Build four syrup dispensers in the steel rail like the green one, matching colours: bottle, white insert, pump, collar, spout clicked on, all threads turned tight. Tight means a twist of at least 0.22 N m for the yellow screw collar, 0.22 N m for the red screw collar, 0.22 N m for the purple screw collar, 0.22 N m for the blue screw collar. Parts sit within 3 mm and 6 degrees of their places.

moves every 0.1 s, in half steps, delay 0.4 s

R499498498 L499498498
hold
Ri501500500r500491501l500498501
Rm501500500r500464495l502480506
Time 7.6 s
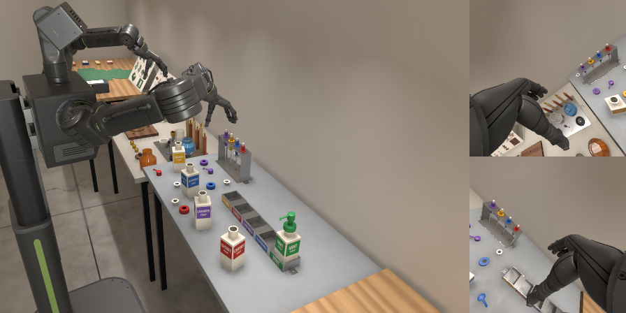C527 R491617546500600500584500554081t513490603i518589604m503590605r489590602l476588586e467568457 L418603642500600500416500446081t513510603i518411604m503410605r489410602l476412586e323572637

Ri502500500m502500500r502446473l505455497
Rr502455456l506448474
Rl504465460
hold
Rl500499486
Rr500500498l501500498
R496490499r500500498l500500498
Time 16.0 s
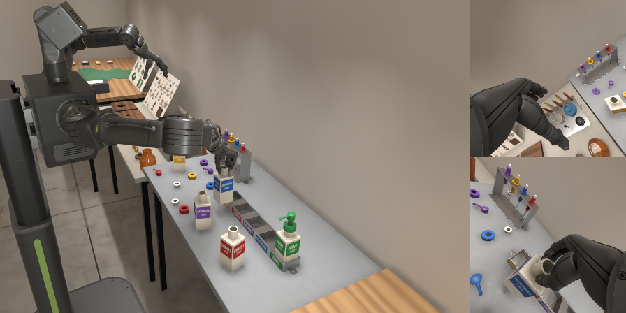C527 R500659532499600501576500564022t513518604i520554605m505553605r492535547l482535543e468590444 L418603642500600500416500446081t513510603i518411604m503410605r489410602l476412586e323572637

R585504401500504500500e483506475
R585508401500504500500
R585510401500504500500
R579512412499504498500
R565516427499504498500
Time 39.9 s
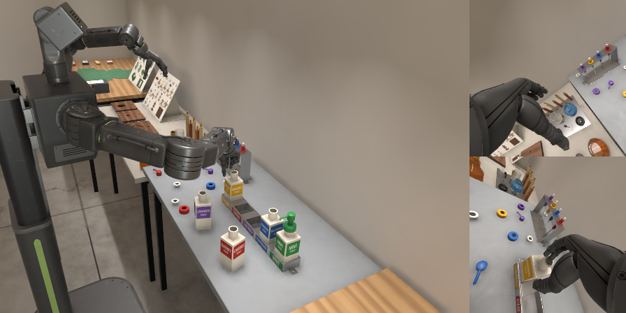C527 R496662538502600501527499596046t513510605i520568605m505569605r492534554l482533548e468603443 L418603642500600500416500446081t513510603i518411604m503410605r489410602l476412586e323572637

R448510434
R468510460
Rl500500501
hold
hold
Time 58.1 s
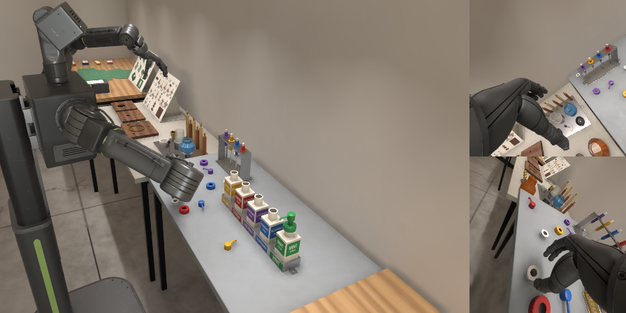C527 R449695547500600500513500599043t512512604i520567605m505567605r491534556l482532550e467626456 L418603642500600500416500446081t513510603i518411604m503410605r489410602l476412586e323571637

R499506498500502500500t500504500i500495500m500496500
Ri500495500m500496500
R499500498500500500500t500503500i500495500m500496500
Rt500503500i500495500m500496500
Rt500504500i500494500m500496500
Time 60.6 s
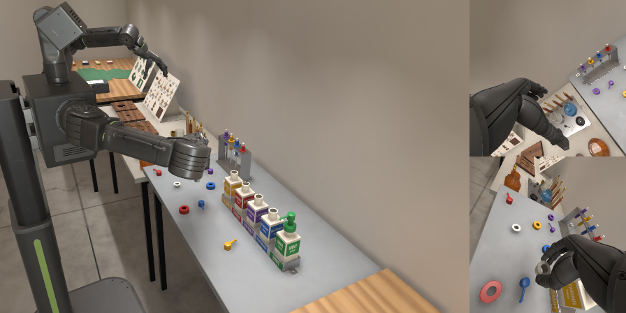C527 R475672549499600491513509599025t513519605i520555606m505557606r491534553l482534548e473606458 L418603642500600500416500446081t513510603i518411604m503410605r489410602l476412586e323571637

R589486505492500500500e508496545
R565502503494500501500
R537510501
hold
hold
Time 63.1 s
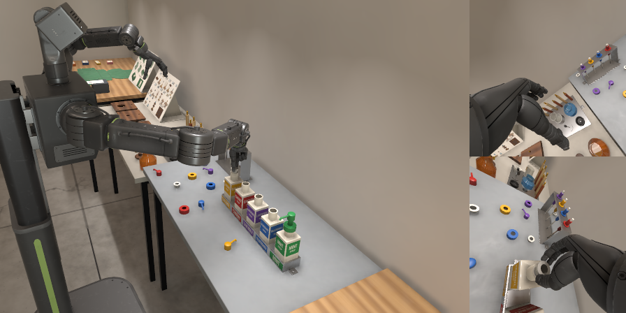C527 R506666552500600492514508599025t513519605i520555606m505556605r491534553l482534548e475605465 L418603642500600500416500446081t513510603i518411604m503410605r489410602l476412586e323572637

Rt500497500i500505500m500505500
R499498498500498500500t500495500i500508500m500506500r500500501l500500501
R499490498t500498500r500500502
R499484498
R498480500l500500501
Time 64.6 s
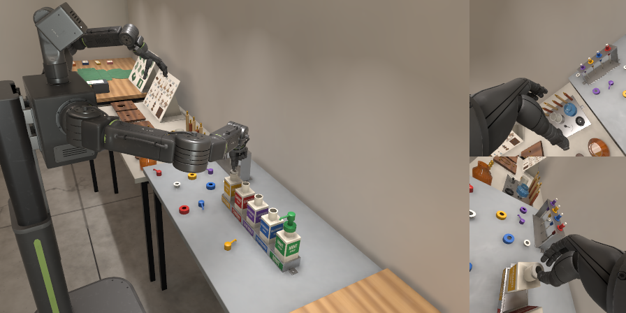C527 R506663550500600500515500599016t513525604i520553605m505554605r491534555l482533550e474605461 L418603642500600500416500446081t513510603i518411604m503410605r489410602l476412586e323572637

Rt500502499i500498499m500498499r500500499l500500499
Rt500501500i500499500m500499500r500501500l500501500
R498498500t500502500i500499500m500499500
R494498507t500499500i500503500m500502500r500500501
R492498515t500493500i500508500m500508500
R491498520t500489500i500512500m500512500
R493498521i500511500
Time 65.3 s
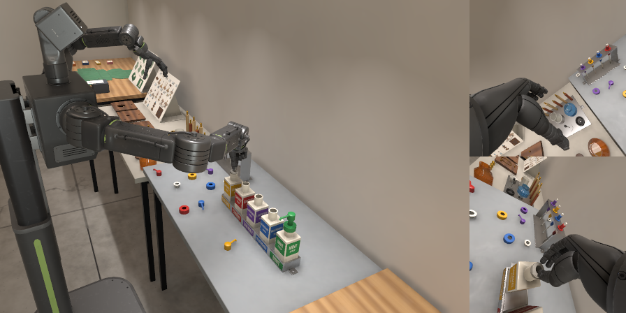C527 R506663550500600499514501599011t513527604i520550605m505550605r492534555l482533549e474605461 L418603642500600500416500446081t513510603i518411604m503410605r489410602l476412586e323572637

R494498515
R497500505502502500500
hold
R499500498500500500500
hold
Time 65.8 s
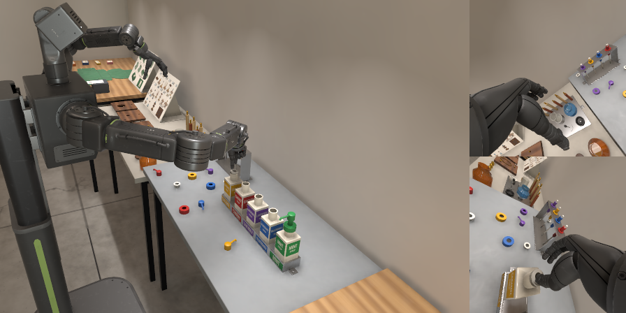C527 R505663554500600499514501599032t513517604i520562605m505562605r492534555l482533550e475605464 L418603642500600500416500446081t513510603i518411604m503410605r489410602l476412586e323572637

R498502500
R498508500
R498514500
R499516498
R499518496e498502500
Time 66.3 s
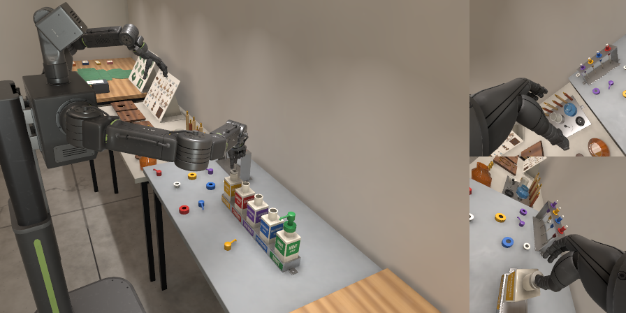C527 R505663554500600500514500599034t513516604i520563605m505562605r492534555l482533550e475605464 L418603642500600500416500446081t513510603i518411604m503410605r489410602l476412586e323572637

R497520493
R498524489
R498524491
R501516494t500499501
R500506498
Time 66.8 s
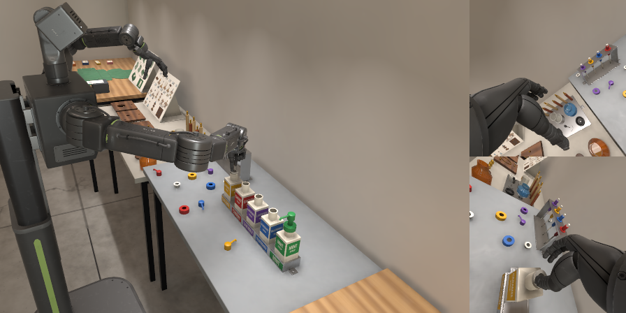C527 R505666554500600500514500599034t513517604i520563605m505562605r492534555l482533550e475606464 L418603642500600500416500446081t513510603i518411604m503410605r489410602l476412586e323571637

R500496500
R500488502t499498501
R500482502
R498480501502500499500
hold
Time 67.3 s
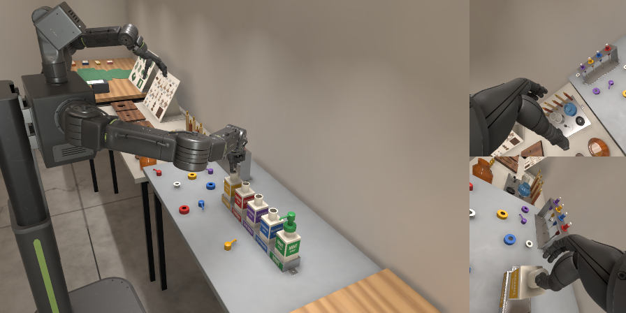C527 R505667554500600499514501599033t513517605i520563605m505562605r492534555l482533550e475607465 L417603642500600500416500446081t513510603i518411604m503410605r489410602l476412586e323571637

Rt500501499
R498498500
hold
hold
hold
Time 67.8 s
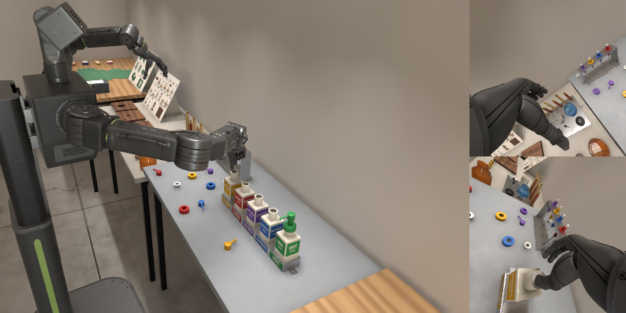C527 R505664554500600500514500599035t512515605i520563605m505562605r492534555l482533550e475606464 L417603642500600500416500446081t513510603i518411604m503410605r489410602l476412586e323571637

hold
R497498497
hold
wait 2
R504498507
R510498517
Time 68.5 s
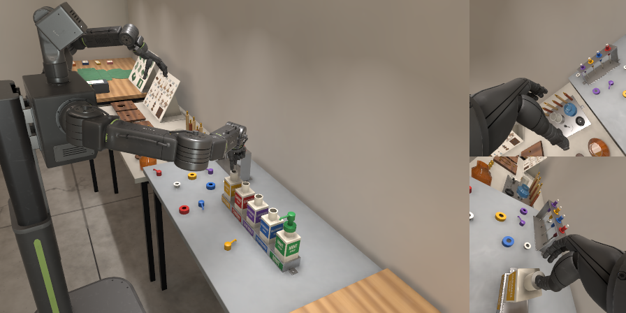C527 R505664554500600500514500599034t512516604i520563605m505562605r492534555l482533550e475606464 L418603642500600500416500446081t513510603i518411604m503410605r489410602l476412586e323571637

R513498524
R513500522
R509502514
R505504505
R500506500
R498508500
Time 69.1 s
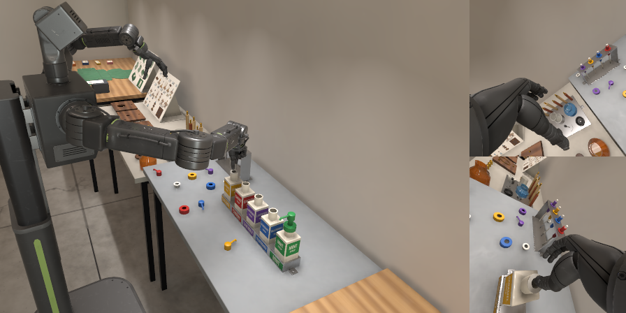C527 R506664557500600500514500599034t512516604i520563605m505562605r492534555l482533550e475606468 L418603642500600500416500446081t513510603i518411604m503410605r489410602l476412586e323571637

R499512498
R500514498
R501518496
R501522494
R501522494
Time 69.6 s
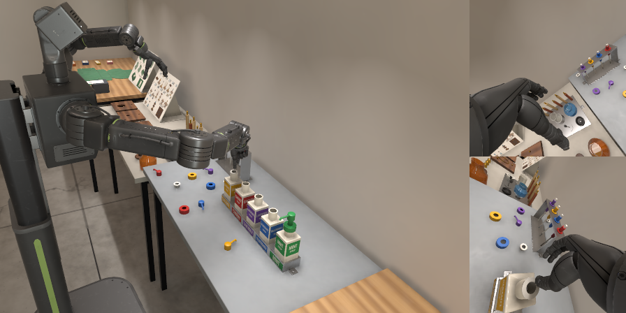C527 R507666559500600500514500599034t512516604i520563605m505562605r492534555l482533550e475607469 L418603642500600500416500446081t513510603i518411604m503410605r489410602l476412586e323571637

R501514496t500498501
R500502498
R498488500t500497502e501486496
R498484500e501488496
Rt500497501
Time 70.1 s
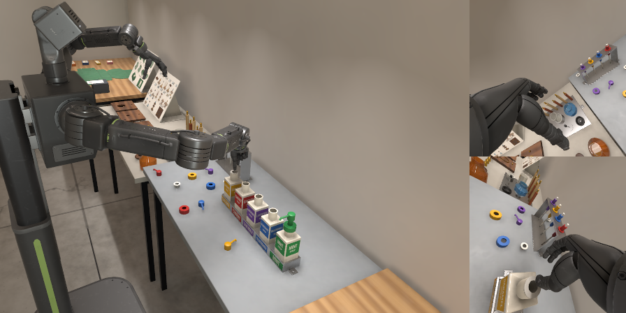C527 R508667559501600500514500599032t513518603i520563605m505562605r492534555l482533550e475608470 L417603642500600500416500446081t513510603i518411604m503410605r489410602l476412586e323571637

Rt500500499
Rt500501499
hold
R498496500t500498500i500503500m500503500
R498482500t500496500i500504500m500505500
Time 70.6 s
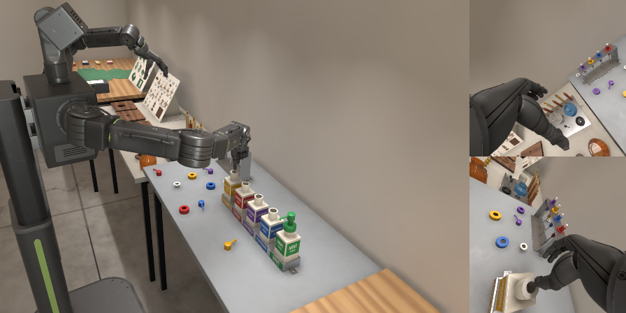C527 R508665559500600500514500599035t513515605i520563605m505562605r492534555l482533550e475606469 L418603642500600500416500446081t513510603i518411604m503410605r489410602l476412586e323571637

R497470505500502500500i500504500
R491478522500508500500
R485502546500516500500
R477534569500524500500
R476554585500530500500
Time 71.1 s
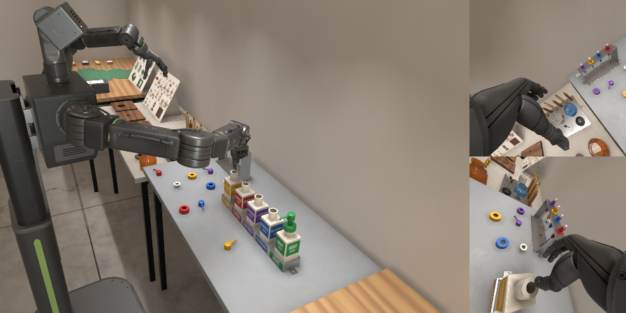C527 R507664559500600500514500599040t513513604i520566605m506566605r492534555l482533550e476605469 L418603642500600500416500446081t513510603i518411604m503410605r489410602l476412586e323571637

R473572588500532500500e496524594
R473580586502530500500e489532596
R474590576502528499500
R476594566502524499500
R483590545500516498500
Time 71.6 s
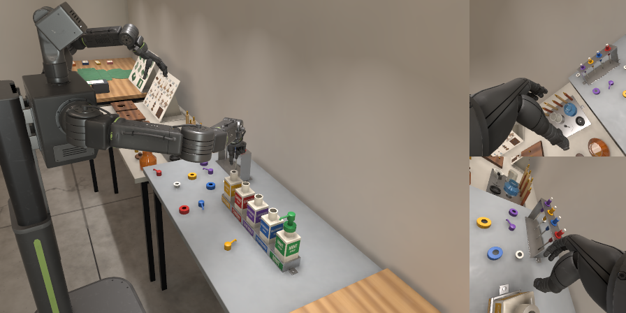C527 R504668571500600499528501596043t513512604i520567605m505567605r492534555l482533550e476607482 L418603642500600500416500446081t513510603i518411604m503410605r489410602l476412586e323571637

R489574528500510498500
R495548511
hold
hold
hold
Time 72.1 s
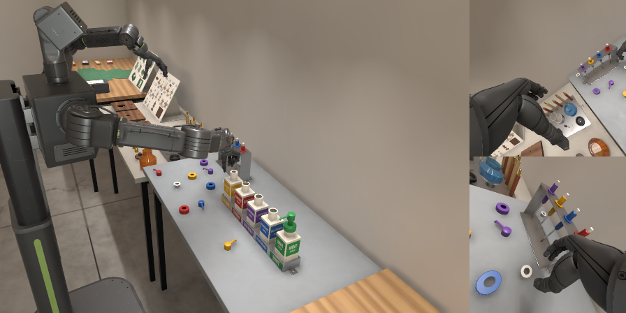C527 R500687586499600500545501589043t513512604i520567605m505567605r492534555l482533550e471617498 L418603642500600500416500446081t513510603i518411604m503410605r489410602l476412586e323571637

hold
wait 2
R499498496
hold
R499498496
hold
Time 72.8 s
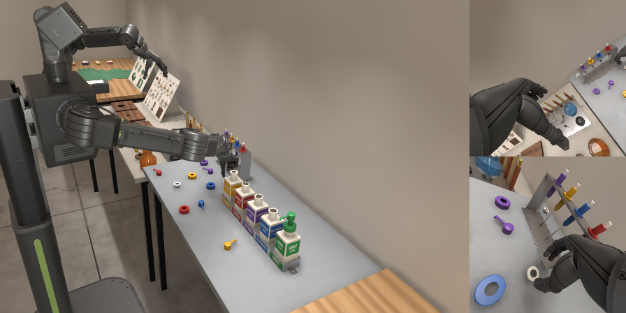C527 R499691587500600500546500589043t513512604i520567605m505567605r492534555l482533550e471619499 L418603642500600500416500446081t513510603i518411604m503410605r489410602l476412586e323571637

hold
R500516498
R500532498
R500546498
R499546498502500500500t500504500i500497500m500497500
R499540498t500506500i500495500m500495500
R499528498
R499516496500502500500t500504500i500495500m500495500
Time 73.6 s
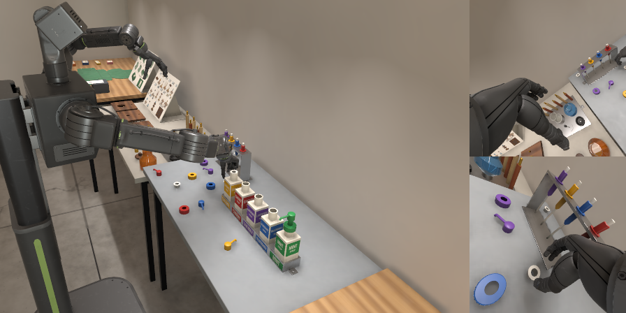C527 R500695587500600500546500589043t513512604i520567605m505567605r492534555l482533550e469621500 L418603642500600500416500446081t513510603i518411604m503410605r489410602l476412586e323571637

Rt500504500i500495500m500495500
R499500498m500495500
Rt500504500i500496500m500495500
Rt500504500i500496500m500495500
Rt500499500i500495500m499500500
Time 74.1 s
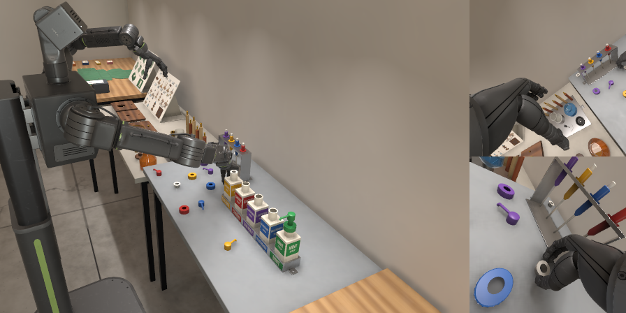C527 R500702587500600500546500589031t513518604i520561605m505562605r492534555l482533550e467625502 L418603642500600500416500446081t513510603i518411604m503410605r489410602l476412586e323571637

Rt500503500i500499500m500499500
Rt500504499m500499499r500500499l501500499
Rt500506499m500498499r500500498
Ri499499499m500497499l501500498
Ri499498499r500500498
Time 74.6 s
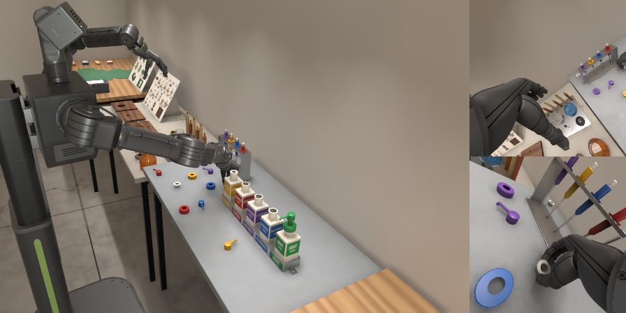C527 R500702587500600500547500588026t513519605i520556606m505557605r492534555l482533550e467625502 L418603642500600500416500446081t513510603i518411604m503410605r489410602l476412586e323571637

R499494498l500500499
R499472496e510478494
R499444494
R501412488
R503392478
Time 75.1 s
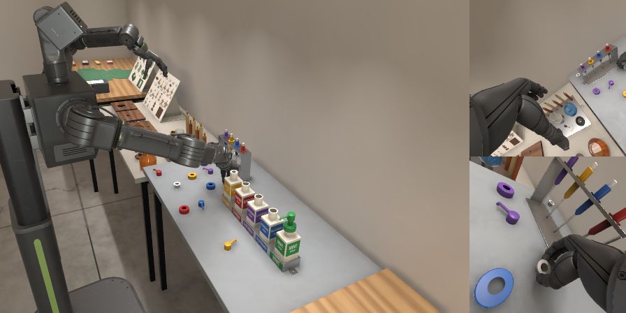C527 R500702587500600500547500588024t513520605i520557605m505557605r492534553l482533548e467625502 L418603642500600500416500446081t513510603i518411604m503410605r489410602l476412586e323571637

R508382467498500501500
R513384454495498503500e527432449
R517392438493500504500e522434442
R520400425493500504500e518438432
R525414411493500504500e512450423
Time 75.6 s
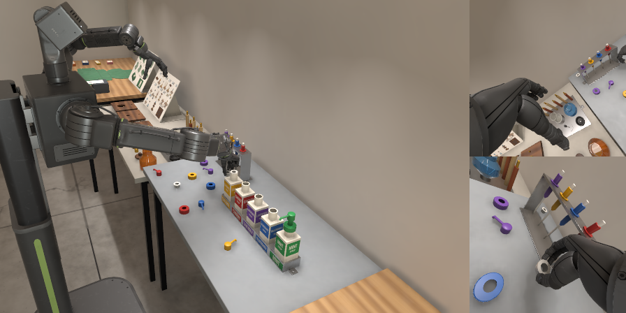C527 R501684584500600500547500588024t513520605i520557605m505557605r492534553l482533548e473615495 L418603642500600500416500446081t513510603i518411604m503410605r489410602l476412586e323571637

R528426402491500504500e505458417
R532442392490500506500e501468418
R533454387490500508500e497472419
R534470383490500508500
R535482379488500507500
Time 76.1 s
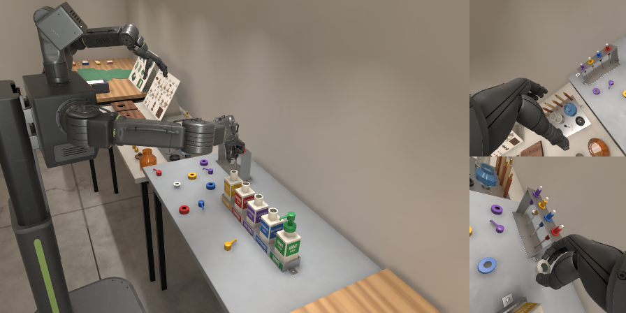C527 R505664569498600495547505588024t513520605i520557605m505557605r492534553l482533548e476602479 L418603642500600500416500446081t513510603i518411604m503410605r489410602l476412586e323571637

R535498379488500505500
R534512385488500505500
R527526406491500504500
R518534432
R511528462496500501500
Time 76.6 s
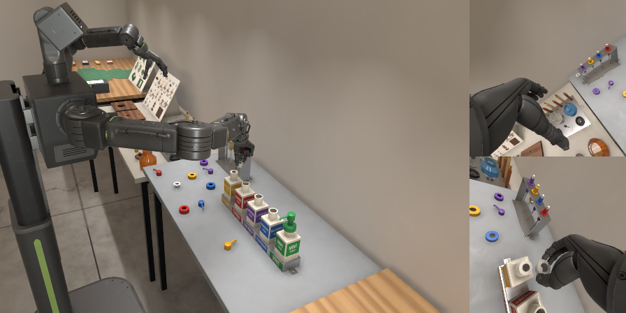C527 R513658544493599488546514587024t513520605i520557605m505557605r492534553l482533548e475598462 L418603642500600500416500446081t513510603i518411604m503410605r489410602l476412586e323572637

hold
hold
hold
hold
hold
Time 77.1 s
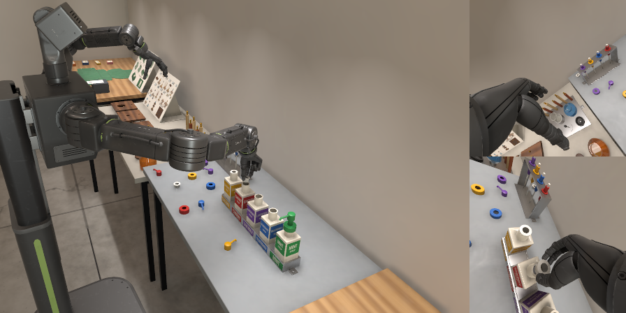C527 R517663530491598484546519587024t513520605i520557605m505557605r492534553l482533548e473601455 L418603642500600500416500446081t513510603i518411604m503410605r489410602l476412586e323572637

hold
R498498501
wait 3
R496502499500500502500
R496506499
R498510500
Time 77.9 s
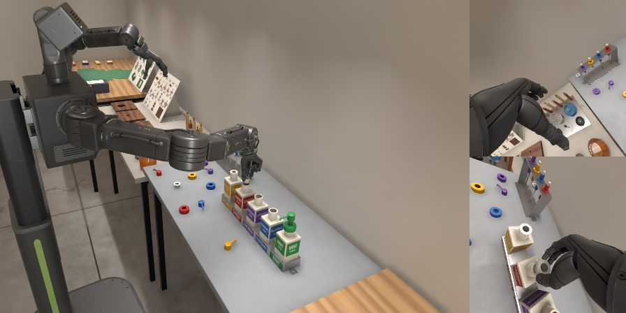C527 R517663530491598483546519587024t513520605i520557605m505557605r492534553l482533548e473601455 L418603642500600500416500446081t513510603i518411604m503410605r489410602l476412586e323572637

R498510500
R500506500
R500502502
R501500502
R501500504
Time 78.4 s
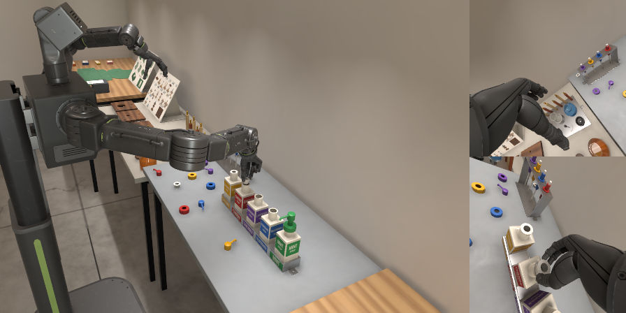C527 R517665531490598483546520587024t513520605i520557605m505557605r492534553l482533548e473601455 L418603642500600500416500446081t513510603i518411604m503410605r489410602l476412586e323572637

hold
R500500502
R499500498507500496500
R495500495517500490500
R492500490522500487500e485504459
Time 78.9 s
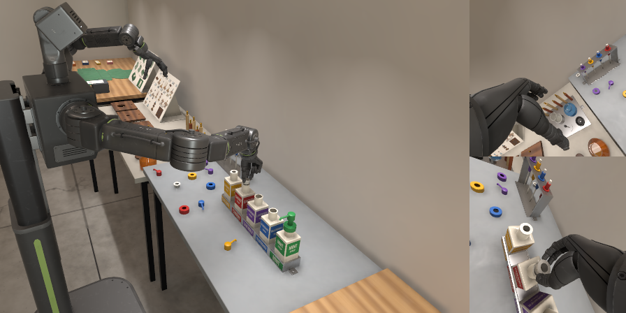C527 R517665531490598483546520587024t513520605i520557605m505557605r492534553l482533548e473602456 L418603642500600500416500446081t513510603i518411604m503410605r489410602l476412586e323572637

R492500490524500487500t501503499i500499500m500499500e485504459
R494500492517502490500t500501500e490498473
Rt500499500i500501500m500501500e495500486
R498498500t500499500m500501500
Rt500498500i500503500m500502500
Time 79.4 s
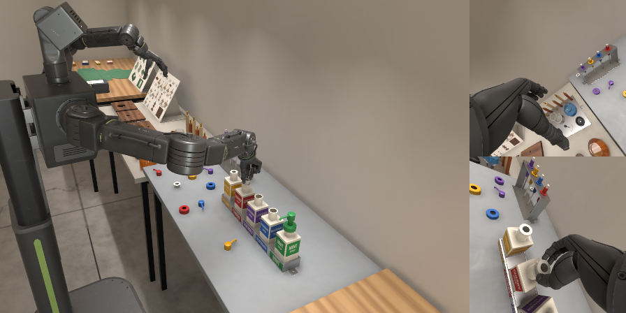C527 R517666531497600493547508588025t513520605i520557605m505557605r492534553l482533548e471602451 L418603642500600500416500446081t513510603i518411604m503410605r489410602l476412586e323571637

Rt500498500i500503500m500503500
Rt500496500i500505500m500506500
R499492498500498500500r500500501l500500501
R499484498r500500502
R499480498
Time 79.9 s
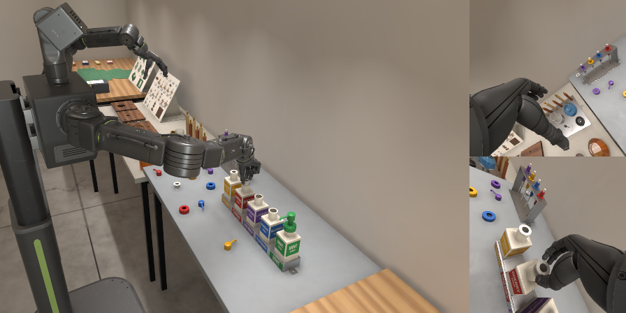C527 R517666531499600497548503588029t513518605i520560605m505559605r492534553l482533548e470602449 L418603642500600500416500446081t513510603i518411604m503410605r489410602l476412586e323572637

R496482499t500504500i500498500m500497500r500500502l500500502
R495488497504502499500t500510500i500492500m500491500
R493494494506502499500t500513500i500489500m500488500
R496498493506502499500i500489500m500489500
Rt500503499i500499500m500498499r500500499l500500499
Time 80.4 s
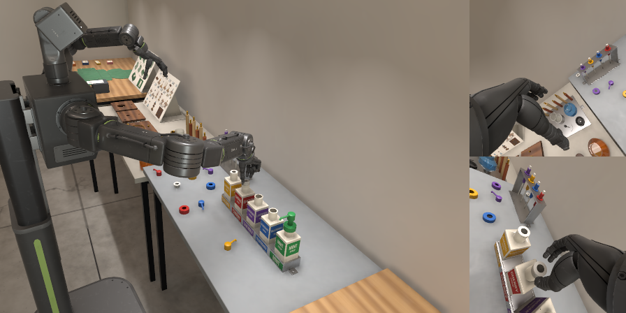C527 R517663530499600497547503588036t513515605i520563605m505564605r492534555l482533549e470601448 L418603642500600500416500446081t513510603i518411604m503410605r489410602l476412586e323572637

Rt500501500i500499500m500498500r500501500l500499500
R498498500500498498500t500501500i500499500m500498500r500501500
Rt500502500m500497500r500500499l501500499
Rt500501500r500499500l501500500
Rt500502499m500498499
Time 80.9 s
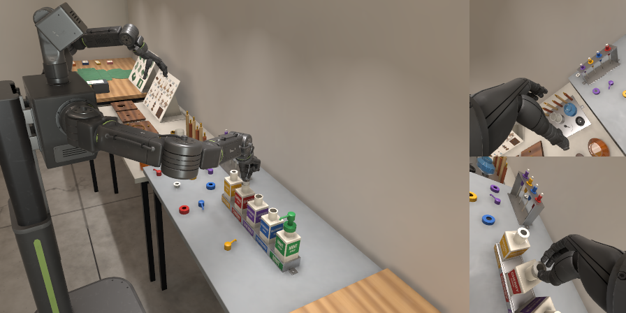C527 R516663530499600500548500588014t513526604i520554605m505553605r492534555l482533550e469602446 L418603642500600500416500446081t513510603i518411604m503410605r489410602l476412586e323572637

Rt500503500i500499500r500500499l500500499
Rt500501500m500499500r500501500l500501500
Rt500501500
R504498507t500497500i500502500m500503500
R513498513t500491500i500508500m500509500l500499500
R520498519t500487500i500511500m500513500l500499500
R520500519i500510500r500499500
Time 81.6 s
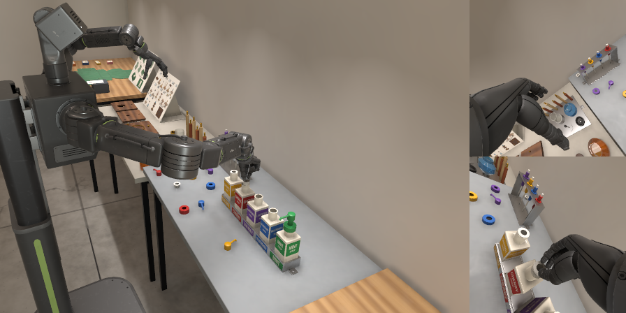C527 R516663530500600500547500588008t513529604i520551605m505549605r492534555l482533549e469602446 L418603642500600500416500446081t513510603i518411604m503410605r489410602l476412586e323572637

R513500513
R505498505500502500500
hold
R498498500500500500500
hold
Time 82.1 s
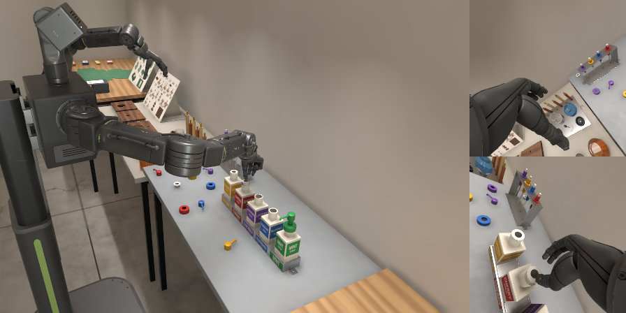C527 R520663533500600500547500588032t513517604i520562605m505562605r492534555l482533550e471602451 L418603642500600500416500446081t513510603i518411604m503410605r489410602l476412586e323572637

R498504500
R499508498
R499510498
R499514496
R499516496
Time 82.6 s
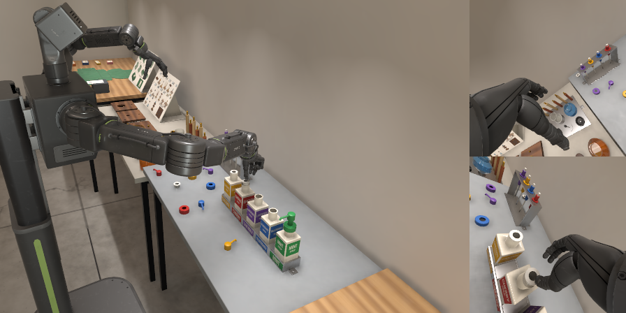C527 R520663534500600500547500588034t513516604i520563605m505562605r492533555l482532550e471602451 L418603642500600500416500446081t513510603i518411604m503410605r489410602l476412586e323572637

R500522492
R500526492
R500524492
R501514496t500500501
R500506498t500500501
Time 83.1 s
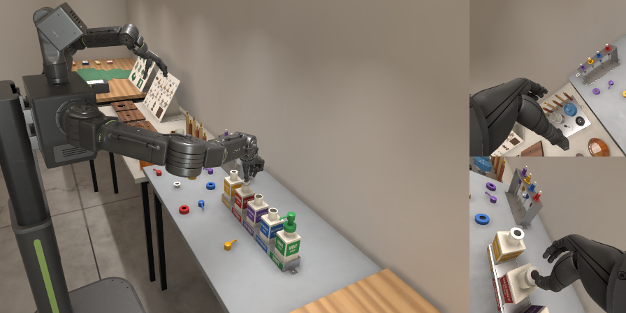C527 R520665533500600500547500588034t512516604i520563605m505562605r492533555l482532550e471603451 L417603642500600500416500446081t513510603i518411604m503410605r489410602l476412586e323572637

R500494502
R497486503t500500501
R497478503
R495478503
hold
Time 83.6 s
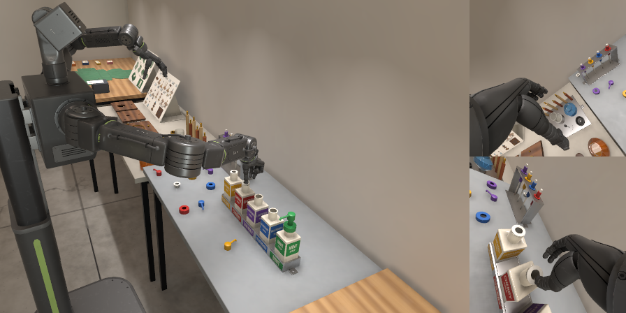C527 R520666533499600499547501588035t513515604i520563605m505562605r492533555l482532550e471604452 L417603642500600500416500446081t513510603i518411604m503410605r489410602l476412586e323572637

Rt500500499
hold
hold
R501500513
R503500523
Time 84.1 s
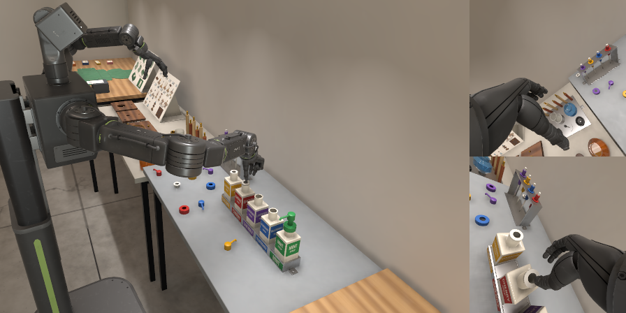C527 R520663534500600500547500588034t513516605i520563605m505562605r492533555l482532550e471603451 L418603642500600500416500446081t513510603i518411604m503410605r489410602l476412586e323572637

R503500523
R501502515
R499508504
R498512500
R499516498
